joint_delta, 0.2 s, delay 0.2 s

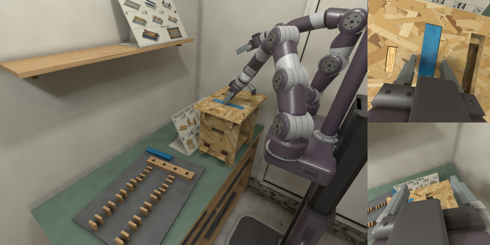R joints 12 -19 1 125 6 15 -7, 447 -263 1466, 83 -14 -53, -17 -99 0, 94. L joints -48 31 -2 106 137 -30 -98, 442 -117 1210, 48 -2 -88, -2 -100 2, 55. Torso joints 898. Base. Camera 26 868 1678, 52 -68 -52, -80 -60 0

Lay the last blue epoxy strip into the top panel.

R499501500499496500504500 L509414489556509456496500 B500500500
